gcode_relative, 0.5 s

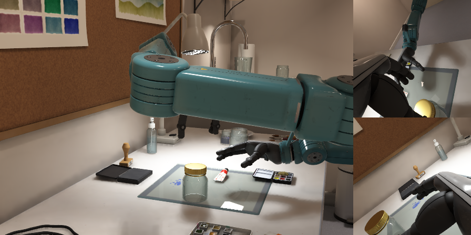R 583 154 101, -8 97 -24, 100 9 0, 96, tips 15 -8 124, 21 102 125, 4 103 126. L 526 291 204, 0 0 -100, -13 99 0, 82, tips 15 2 124, 21 -95 126, 4 -95 125. Camera -364 756 424, 89 -41 -18, -41 -91 1

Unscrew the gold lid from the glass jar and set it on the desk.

T1 G91 G1 X-0.4 Y0.7 Z-2.5 A1.0 B0.2 C0.2 S96.0
T2 G91 G1 X43.1 Y-20.7 Z-51.1 A0.0 B-0.2 C-4.3 S81.9
